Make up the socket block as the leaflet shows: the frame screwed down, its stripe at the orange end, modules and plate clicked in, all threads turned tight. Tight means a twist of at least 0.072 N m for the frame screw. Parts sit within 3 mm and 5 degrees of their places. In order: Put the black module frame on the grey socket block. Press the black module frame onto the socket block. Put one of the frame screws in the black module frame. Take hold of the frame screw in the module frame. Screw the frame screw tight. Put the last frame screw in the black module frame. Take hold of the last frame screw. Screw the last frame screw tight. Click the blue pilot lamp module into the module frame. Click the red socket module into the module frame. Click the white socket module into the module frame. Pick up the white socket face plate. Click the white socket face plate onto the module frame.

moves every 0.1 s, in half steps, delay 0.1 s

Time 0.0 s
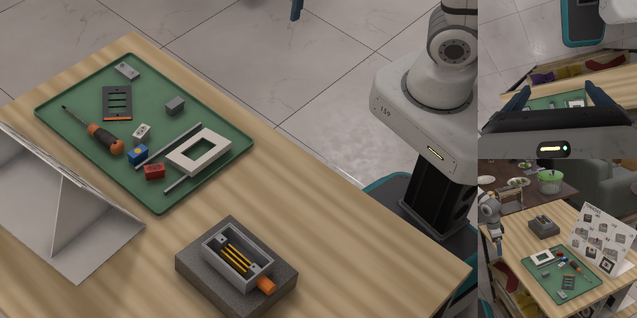C548 R541768602500600500560500420110e621666582

hold
R490502498
R477506494500500500472
R449516488500498500500
R421524479500492500500
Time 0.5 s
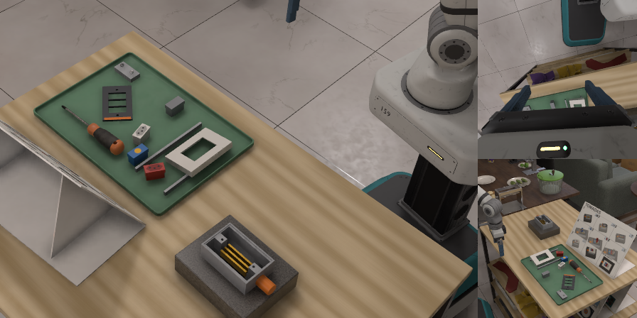C548 R537769601500600500560500420110e619667583

R399532474500482500500
R388536471500470500500
R384536470500460502500
R384536470500456502500
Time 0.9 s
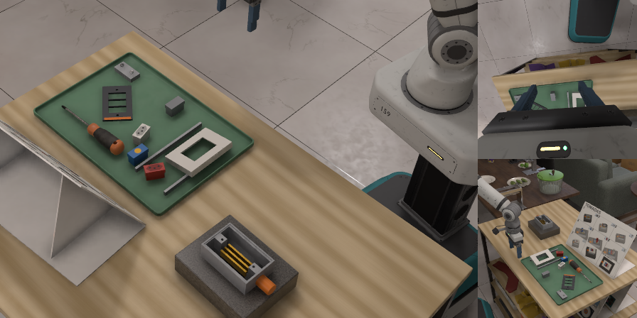C548 R516776595501600500573499431082e600672584

R384536470500456502500
R382536469500456502500
R382536469500456500500
R382536469500456500500
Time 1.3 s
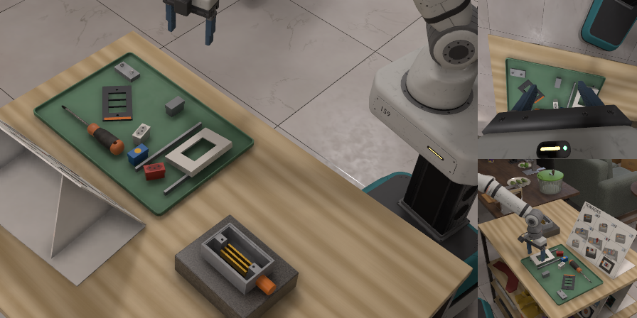C548 R491783589501600500591499458082e578684583

R383538472500456502500
R385542472500456502500
R395550475500458502500
R411558478500462502500
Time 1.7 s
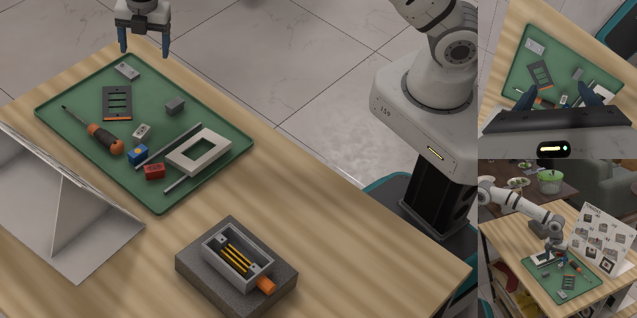C548 R467792583501600500599499489082e557703580

R432562482500470502500
R453562489500478502500
R472560495500486502500
R488552499
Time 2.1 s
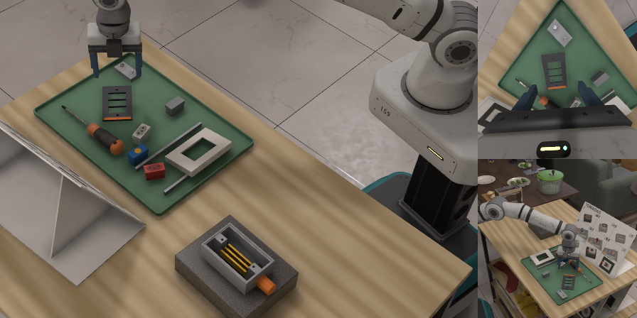C548 R454805579501600500600499509082e545724578

R496540499500498502500
R498530500
R500520500
R500514500
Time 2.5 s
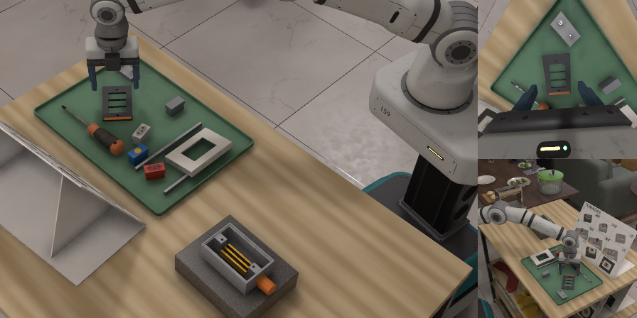C548 R453813579500600500599500511082e542730578

hold
R500504500
hold
hold
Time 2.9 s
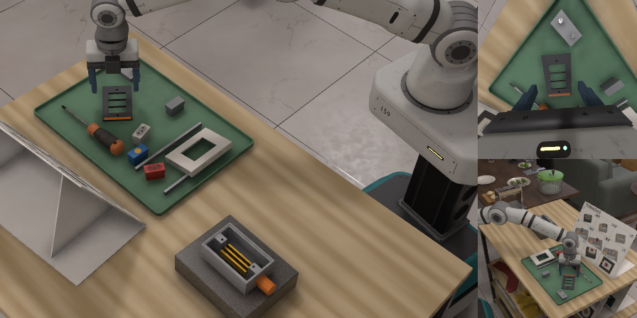C548 R453815579500600500599500511082e542730578

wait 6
R501514502
R503528505502500500500
R503538505
R502538500
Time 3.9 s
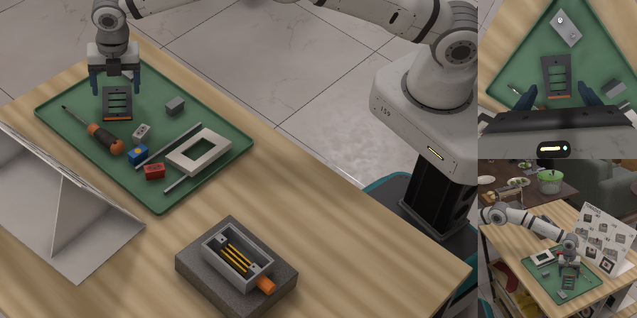C548 R453818580500600500599500511082e542731578

R500534500
R500526500
R500516500
R500508500
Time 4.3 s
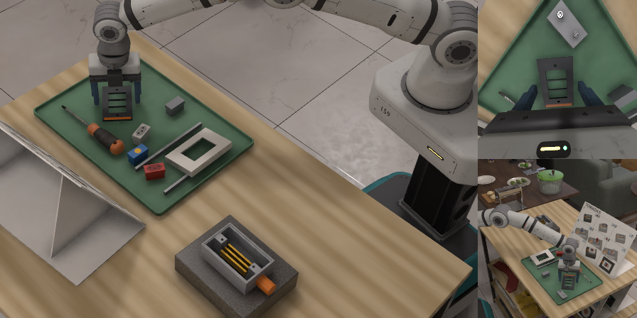C548 R453825580500600501599500511082e540735578

R500504500
R500502500
R500500500500502500460
R500500502500502500460
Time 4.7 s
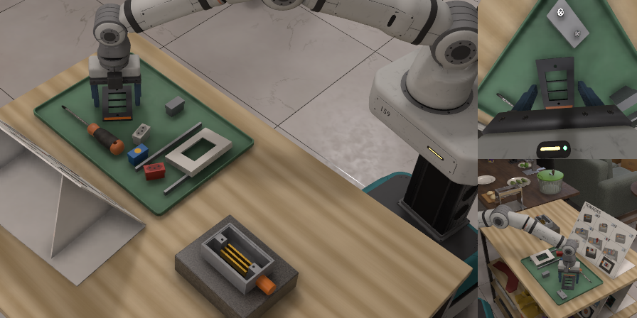C548 R453827580500600501599500511082e540735578

R500500502500500500460
R502500500500500500460
R502500500500500500460
R500500500500500500490
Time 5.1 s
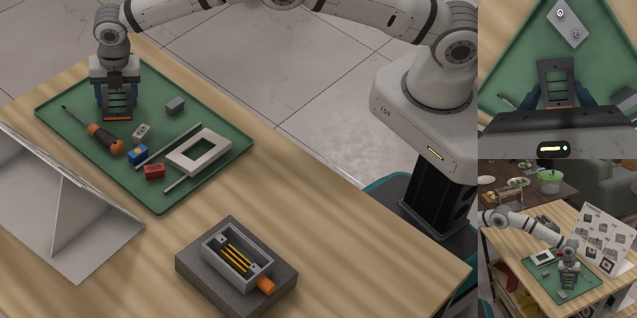C548 R453827580500600501600500510067e540735578

R500500500500500500490
R500500500500500500490
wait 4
R500484500
R500466498
R505436495500498500500
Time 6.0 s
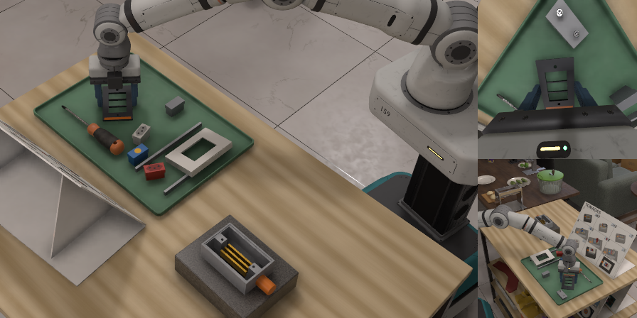C548 R453826580500600501600500510067e540735578

R514414485500496500500
R536408463500492500500
R556418439500488500500
R573438419500484500500
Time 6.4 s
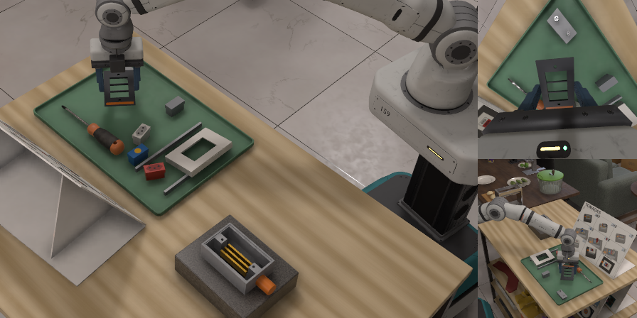C548 R456810576499600501599500513067e545722576

R581460411500480498500
R586476408500480498500
R586482408500480498500
R587484406500480500500
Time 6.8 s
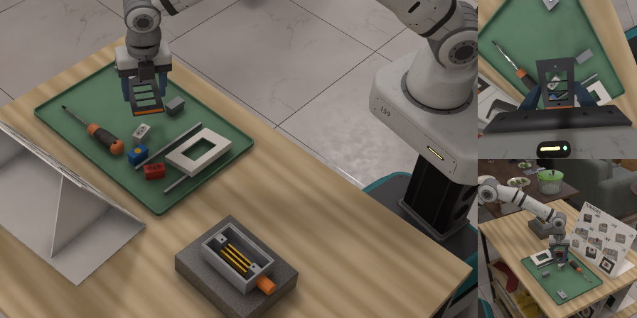C548 R473800557499600501597501526067e558704568

R587486406500480500500
R587486406500480498500
R587484406499480498500
R585484405498480500500
